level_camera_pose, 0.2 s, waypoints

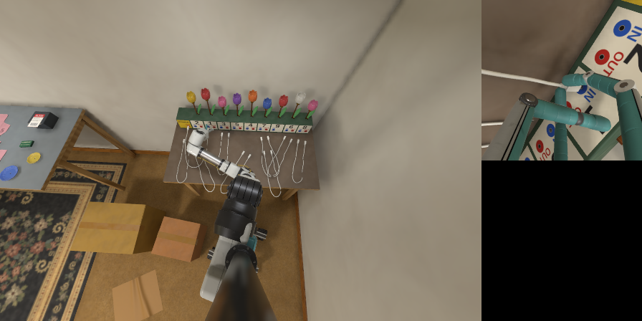R -245 1099 716, 3 77 64, 4 -64 77, 35, tips 0 54 154, 9 2 198, -8 3 198. Base. Head -72 66. Camera 1991, 0 92 40, 100 0 0
R439775429503577564504436577035t500500500i500500500m500500500 B500500500 E500500

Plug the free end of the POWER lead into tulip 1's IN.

R439774432503576565503435576020t500499499i488499496m512499496 B500499500
